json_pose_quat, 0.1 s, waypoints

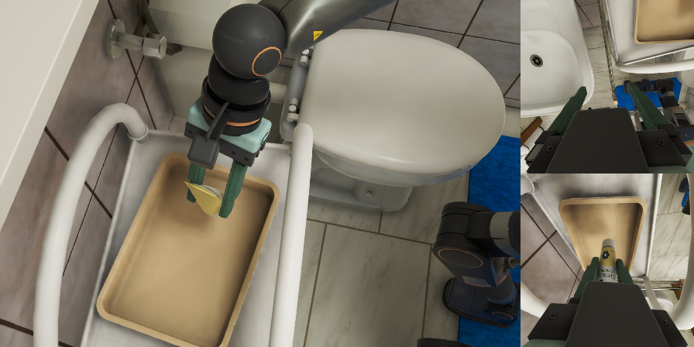R 573 96 883, 12 37 -92, -98 18 -6, 33. L 439 372 1015, 0 0 -100, 0 -100 0, 80. Camera 445 314 1511, 12 -39 -91, -96 -28 0
{"right": {"position": [0.573, 0.096, 0.883], "rotation": [0.171, -0.632, 0.749, 0.106], "gripper": 0.033}, "left": {"position": [0.439, 0.372, 1.015], "rotation": [0.000, -1.000, 0.000, 0.000], "gripper": 0.080}}

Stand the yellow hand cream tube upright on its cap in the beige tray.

{"right": {"position": [0.577, 0.109, 0.865], "rotation": [0.197, -0.605, 0.761, 0.129], "gripper": 0.029}}
